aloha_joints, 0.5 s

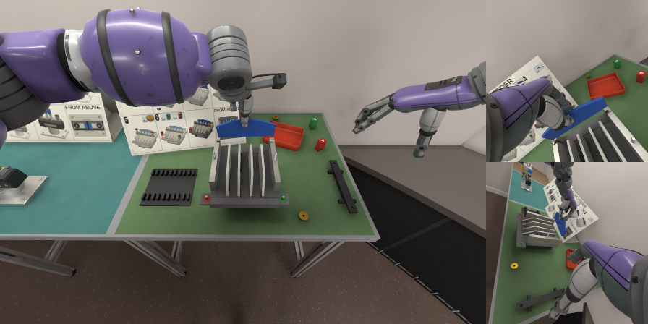R joints 53 60 -1 111 88 -93 -21, 446 -304 236, 0 0 -100, 65 76 0, 96, tips 15 -12 123, 21 106 124, 4 106 125, -13 107 122. L joints 119 24 -96 100 57 -74 82, 561 -6 194, 0 -6 -100, -100 2 0, 1, tips 15 -40 124, 23 -55 125, 7 -55 125, -10 -43 56. Torso joints 444. Base. Head 0 50. Camera 158 0 504, 64 0 -76, 0 -100 0
[2.076, 0.420, -1.670, 1.747, 0.993, -1.300, 1.439, 0.01, 0.015, -0.040, 0.124, 0.023, -0.055, 0.125, 0.007, -0.055, 0.125, -0.010, -0.043, 0.056, 0.933, 1.045, -0.014, 1.940, 1.539, -1.615, -0.360, 1.00, 0.015, -0.012, 0.123, 0.021, 0.106, 0.124, 0.004, 0.106, 0.125, -0.013, 0.107, 0.122, 0.444, 0.000, 0.000, 0.000, -0.001, 0.870]

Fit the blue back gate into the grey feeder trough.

[2.064, 0.423, -1.697, 1.746, 0.988, -1.275, 1.462, 0.00, 0.017, -0.059, 0.116, 0.022, -0.046, 0.122, 0.006, -0.045, 0.120, -0.010, -0.043, 0.056, 0.937, 1.046, -0.014, 1.941, 1.541, -1.617, -0.359, 1.00, 0.015, -0.012, 0.123, 0.021, 0.106, 0.124, 0.004, 0.106, 0.125, -0.013, 0.107, 0.122, 0.443, 0.000, 0.000, 0.000, -0.002, 0.870]
